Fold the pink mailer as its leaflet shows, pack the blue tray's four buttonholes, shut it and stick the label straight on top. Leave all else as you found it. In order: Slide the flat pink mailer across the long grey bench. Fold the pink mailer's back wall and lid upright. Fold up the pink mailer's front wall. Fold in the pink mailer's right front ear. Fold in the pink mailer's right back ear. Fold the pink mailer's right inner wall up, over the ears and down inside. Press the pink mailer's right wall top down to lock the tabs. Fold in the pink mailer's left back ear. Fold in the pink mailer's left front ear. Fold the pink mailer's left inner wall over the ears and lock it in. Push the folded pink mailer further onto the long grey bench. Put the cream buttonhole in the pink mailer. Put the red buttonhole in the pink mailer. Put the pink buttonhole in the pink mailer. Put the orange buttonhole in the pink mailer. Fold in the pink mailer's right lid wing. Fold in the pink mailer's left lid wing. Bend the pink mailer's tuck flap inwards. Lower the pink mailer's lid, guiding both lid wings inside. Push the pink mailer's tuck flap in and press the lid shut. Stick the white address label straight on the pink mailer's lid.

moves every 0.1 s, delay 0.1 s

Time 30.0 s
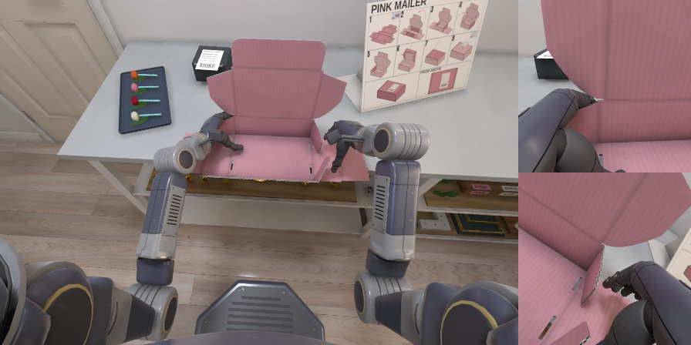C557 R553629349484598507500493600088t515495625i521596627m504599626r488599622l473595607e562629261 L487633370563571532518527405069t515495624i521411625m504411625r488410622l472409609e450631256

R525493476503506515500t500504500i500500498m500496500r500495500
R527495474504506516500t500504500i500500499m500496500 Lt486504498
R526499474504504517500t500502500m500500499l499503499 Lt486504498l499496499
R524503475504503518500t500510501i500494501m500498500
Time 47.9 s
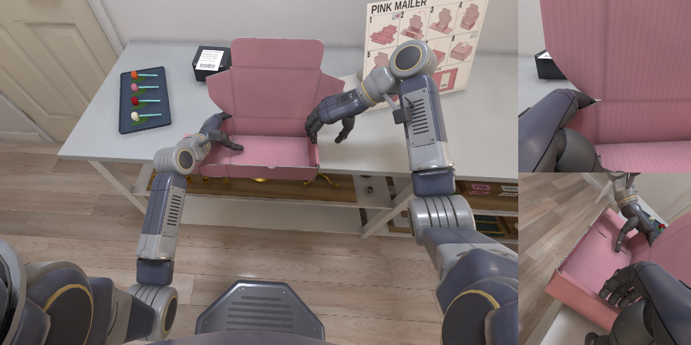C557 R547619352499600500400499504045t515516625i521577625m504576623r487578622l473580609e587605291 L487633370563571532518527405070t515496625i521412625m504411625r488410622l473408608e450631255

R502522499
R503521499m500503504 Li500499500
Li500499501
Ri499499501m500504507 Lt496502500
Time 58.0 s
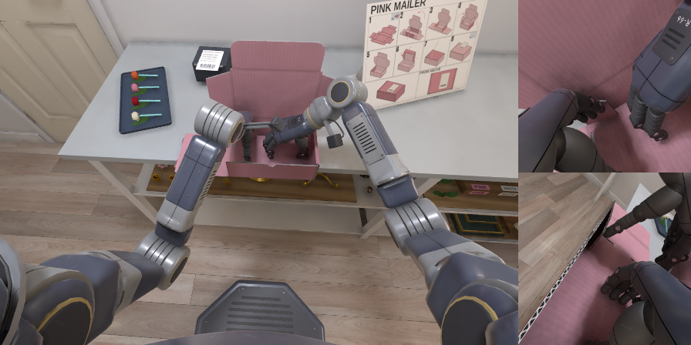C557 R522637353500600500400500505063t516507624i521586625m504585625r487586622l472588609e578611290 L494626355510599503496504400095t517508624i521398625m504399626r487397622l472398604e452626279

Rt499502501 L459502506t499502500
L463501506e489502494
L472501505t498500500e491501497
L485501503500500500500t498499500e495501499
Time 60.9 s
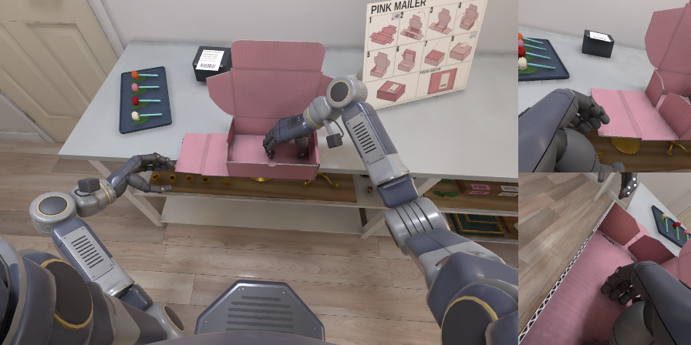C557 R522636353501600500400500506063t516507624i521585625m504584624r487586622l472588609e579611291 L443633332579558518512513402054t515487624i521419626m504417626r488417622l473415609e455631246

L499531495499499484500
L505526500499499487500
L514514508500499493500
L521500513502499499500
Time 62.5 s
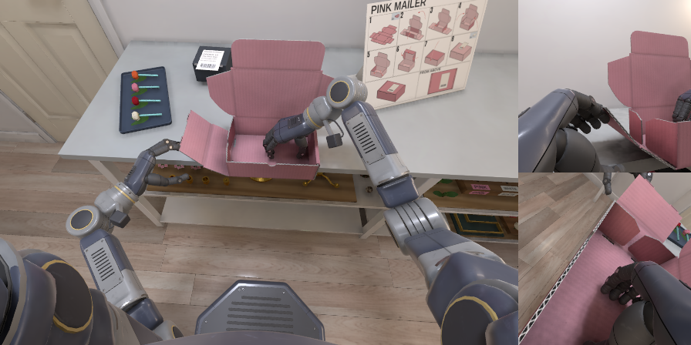C557 R522636353501600500400500506063t516507624i521585625m504584624r487586622l472588609e579611291 L454625339576547545500569427056t515489625i521418626m504417626r488417622l473415609e460630238

L506492509513510509500
L507492509512511510500
L508492510511512510500
L509492510509513509500i500498499
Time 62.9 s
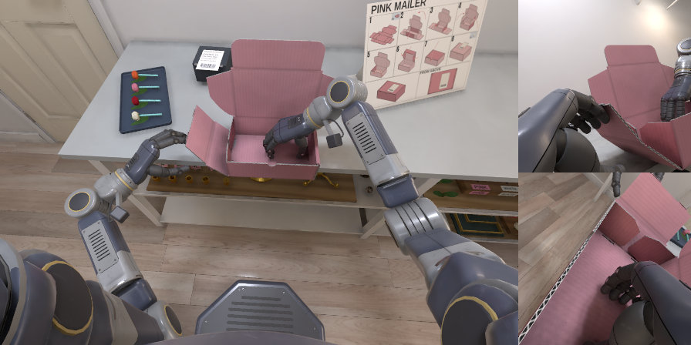C557 R522636353501600500400501506063t516507624i521585625m504584624r487586622l472588609e579611291 L457622343576550542479580444056t515489625i521418626m504417626r488417622l473415609e454631246

L509492510507514509500
L509491511507515509500
L510491511506515509500
L510491511506515509500
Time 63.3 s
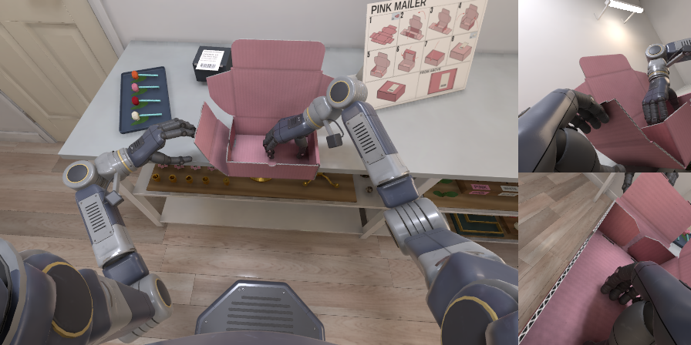C557 R522636353501600500400500506063t516507624i521585625m504584624r487586622l472588609e579611291 L460618346577555532458582461056t515489625i521418625m504417626r488417622l473415609e447631259

L512492511505516509500i500498501
L514492511504516509500
L515492511503516510500
L517492511502516510500
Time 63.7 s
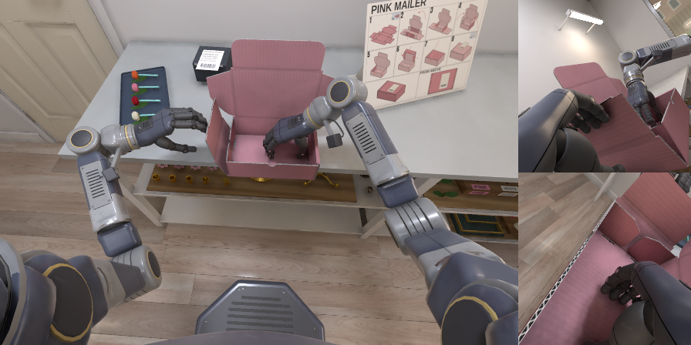C557 R522636353501600500400500506063t516507624i521585625m504584624r487586622l472588609e579611291 L465614350575564518439577479057t515489625i521417625m504417626r488417622l473415609e440627272

L519493510501515510500
L522494510501515511500e490483528
L528496509501514512500i500499500
L532499508500511514500
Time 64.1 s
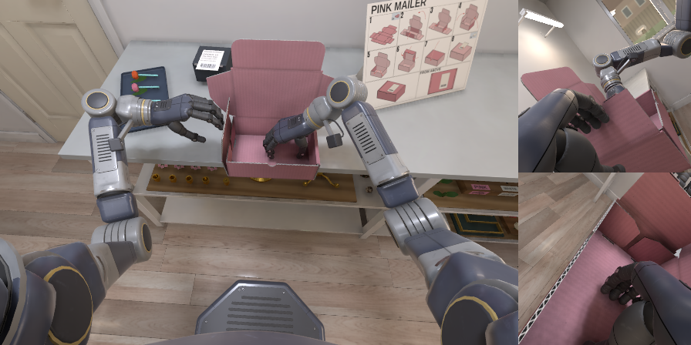C557 R522637353501600500400501506063t516507624i521585625m504584624r487586622l472588609e579611291 L474612353566575503425566497057t515489625i521417625m504417626r488417622l473415609e435620286

L531503505500506517500
L527507503501502518500
L521511501501500518500
L515513501501500518500i499498500
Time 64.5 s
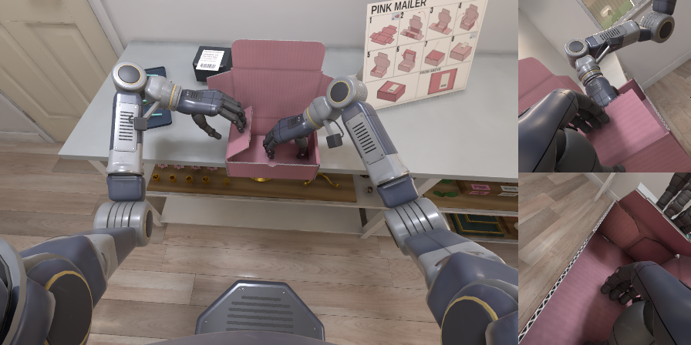C557 R522637353501600500400500506063t516507624i521585625m504584624r487586622l472588609e579611291 L485614355545589498411545504056t515489625i521418625m504418625r488417622l473415609e436615294

L511511501501500515500
L508509501500500512500i500501500m499500500
L504506500m499499500
L502503500500500502500
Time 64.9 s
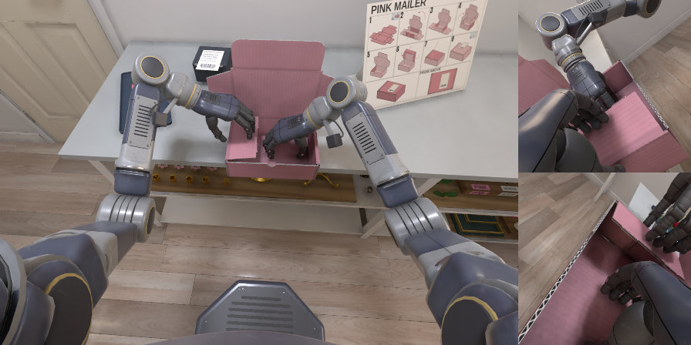C557 R522637353501600500400500506063t516507624i521585625m504584624r487586622l472588609e579611291 L488618355526597499404526505056t515489625i521417625m504419625r488417622l473415609e437613296

hold
L501501501
L501502501t500496500i500504500m500503501r500504500l500504500
L501507501500500502500i500505500m500504501r500505500l500505500
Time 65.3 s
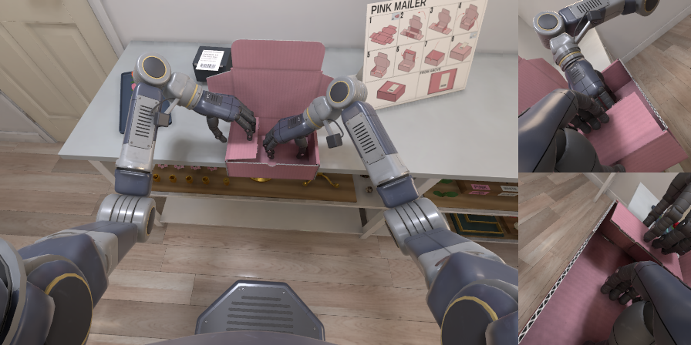C557 R522637353501600500400501506063t516507624i521585625m504584624r487586622l472588609e579611291 L488619355525597499403525505055t515489625i521418625m504419625r488417622l473415609e437613296

L501513501500499504500t500495500i500505500m500505500r500505500l500505500
L500516501500499505500t500496500i500505500m500506500r500505500l500505500
L499516501500500506500t500501500i500505500r500505500l500505500
L499515501500500507500i500505500m500506500r500505500l500505500
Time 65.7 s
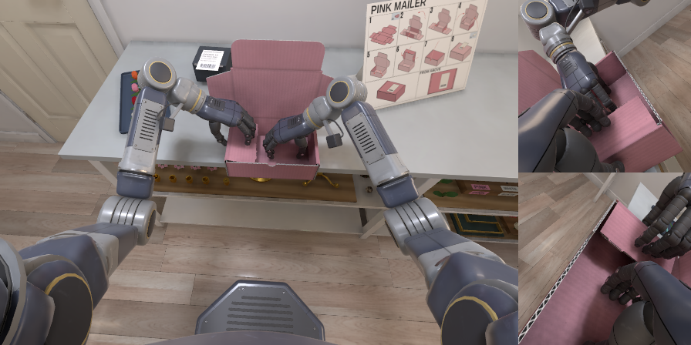C557 R522637353501600500400501506063t516507624i521585625m504584624r487586622l472588609e579611291 L488624355520598499402520504046t515485625i521424625m504422626r488424622l473422609e437614295

L499515501500500508500t500499500i500501500m500501500r500505500l500505500
L499515501500500510500t500491499i500503499m500501499l500503500
L500514501500500512500
L499510501501500510500t500492499i500504500m500503500r500502500l500502500
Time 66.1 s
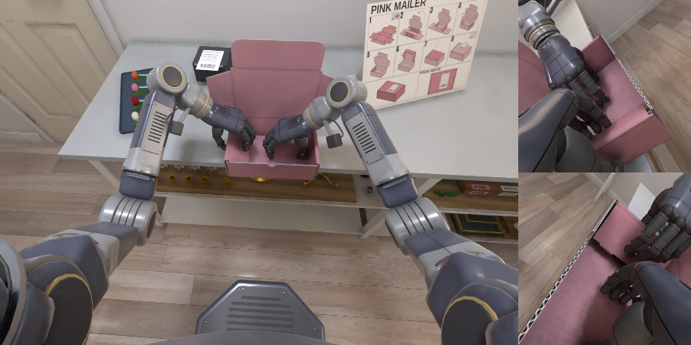C557 R522637353501600500400501506063t516507624i521585625m504584624r487586622l472588609e579611291 L487630355507600499400507504039t515481624i521428625m504425625r488429622l473428609e437614296

L498507501501500507500i500504500m500503500l500503500
L498505500500500504500t500496500i500504500m500503500l500503500
L498503500t500497500i500504500m500503500r500501500l500503500
L498503501t500497500i500504500m500503500r500501500l500503500
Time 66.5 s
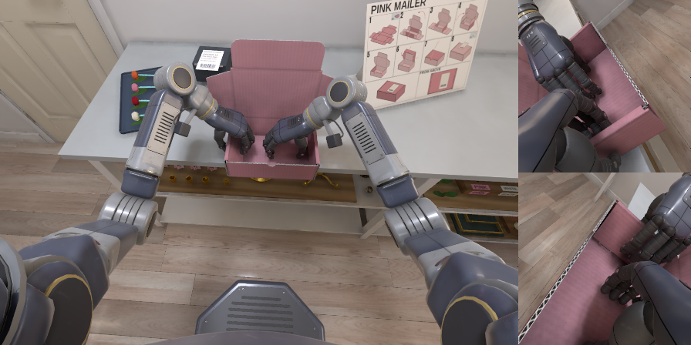C557 R522637353501600500400501505063t516507624i521585625m504584624r487586622l472588609e579611291 L486632355498600500400498505030t515474624i521431625m504428625r488431622l472431609e437614296

L498503501t500497500i500505500m500503500l500503500
L497503501t500497499i500505499m500503499r500501500l500503500
L497503501t500496499i500505499m500503499r500501500l500503500
Lt500495499i500506499m500504500r500502500l500503500
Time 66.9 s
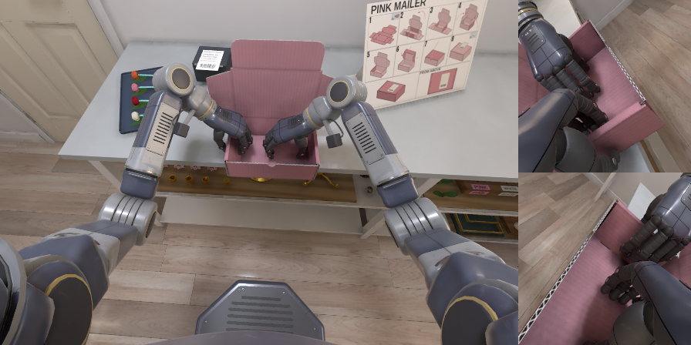C557 R522637353501600500400501505063t516507624i521585625m504584624r487586622l472588609e579611291 L485632355498600500400498505024t515471623i521432625m504431625r488432622l472434609e437614296

L498502501t500495499i500507499m500504500
R500501501500500500500 L500501501500500500500t500495499i500508499
L500501501t501494498i500508498r500502499
Lt501492498m500504499r500502499
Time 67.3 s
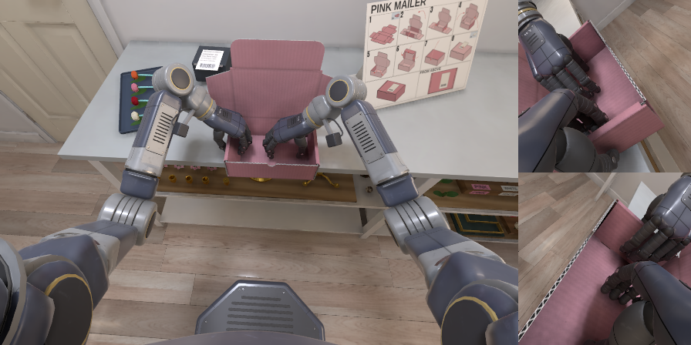C557 R522636353501600500400501505061t515509625i521585625m504585625r487586622l472588609e578610290 L485632355499600500400499505022t516470623i521434625m504433625r488433622l472437609e437614295

Lt500490497i499507498
Lt500489497i499508498
Rt500501500 Lt501487497i499509498m500505499l500501500
L497505499500500501500t501486496i500510498m501505498
L494511498500500502500t501484495i500511497m501506498l500501500
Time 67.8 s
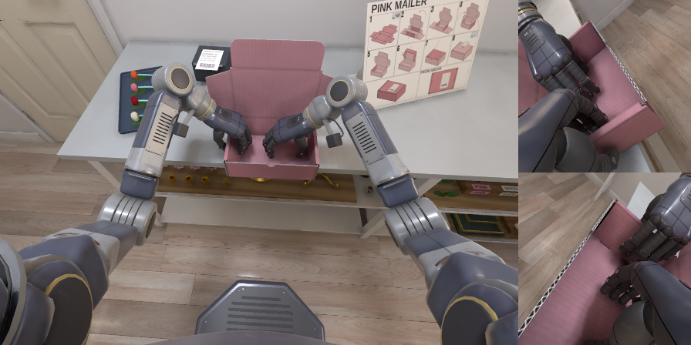C558 R522636353501600500400501506061t515509625i521585625m504585625r487586622l472588609e578610290 L485632354498600500400498505021t515470623i521434625m504433625r488434621l472437609e437614295

L494512498
Lt502484495i499514496m500507498r500502500l500501500
L495512498499500502500t502483494
Rt501499500 Lt502482494i499515496m500508498
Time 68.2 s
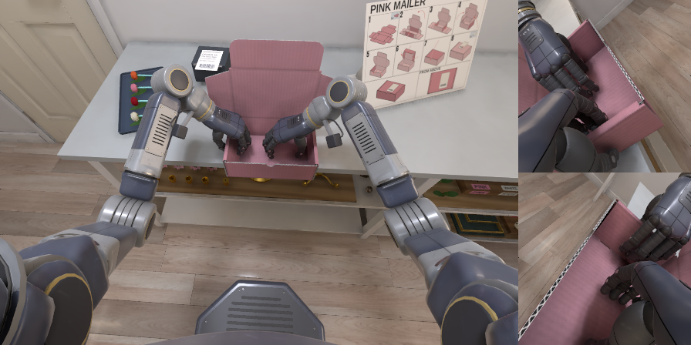C557 R522636353501600500400501506060t514510625i521585625m504585625r487586622l472588609e578611290 L484633355498600502400498505020t515469623i521434625m504433625r487434621l472438609e436614295

Lt502481493r500503499l501502500
Lt502480493i500516496
Lt503479492
L494510499498500499500t503478492i500517495m500509497
L493508499498500494500t503477491i500518495
L492507499498499491500t503476490m501510497
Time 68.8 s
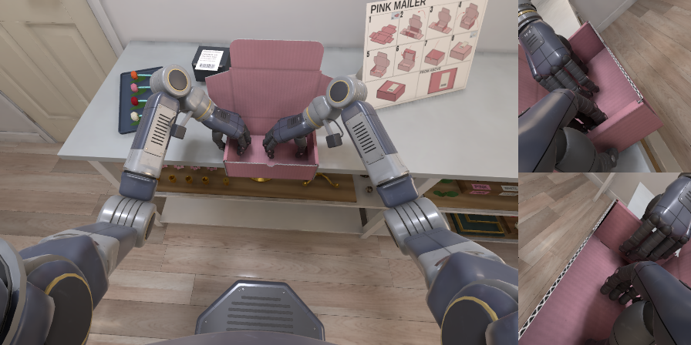C557 R521636353501600500400501506060t514510625i521584625m504584625r487586622l472588609e578610290 L484633355501600501400501506020t515468623i521433625m503433625r487434621l472438610e436614295

R499501499 L492505499498499490500
L493504499499499487500t503475490i499520493
L494503499499499484500
L495502499499500482500t502476490i498520493m500511496r501504499l500505499
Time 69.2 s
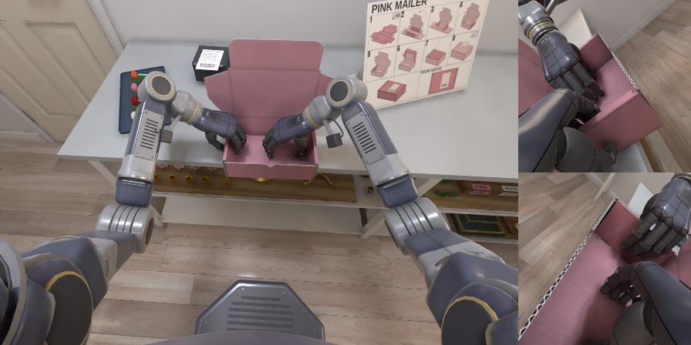C558 R522636353501600500400501505060t514510625i521585625m504585625r487586622l472588609e578610290 L482633354520598500402520505012t516463621i522436625m504436625r487435621l473437610e436616291

L497501499499500481500t502477490i498519493l500506499
L498500499499499487500t503479491i499515495m500506498l500506498
Lt503477489r500502500
Rt502498500i500501500m500501500 L500499500500499496500l501505499
